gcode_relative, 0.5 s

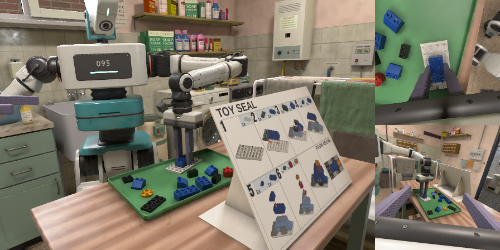R 423 -193 257, 9 99 -7, 100 -9 0, 128. L 376 249 28, 0 0 -100, -75 -66 0, 30. Base. Camera 1170 96 358, -95 20 -25, 22 98 -4

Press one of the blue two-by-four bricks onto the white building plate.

T2 G91 G1 X2.9 Y-0.4 Z8.6 A0.0 B-0.5 C-0.4 S41.1
